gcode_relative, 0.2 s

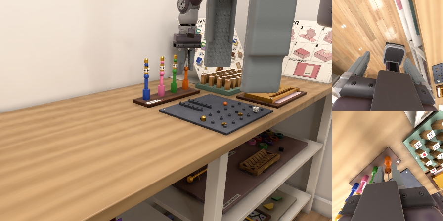R 330 -624 91, 0 0 -100, -99 -11 0, 24. L 470 197 254, 0 0 -100, 0 -100 0, 94. Base. Camera 576 457 303, -15 -93 -33, -99 15 3

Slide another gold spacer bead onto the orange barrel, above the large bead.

T1 G91 G1 X-0.8 Y4.1 Z0.8 A0.0 B0.0 C0.0 S31.4
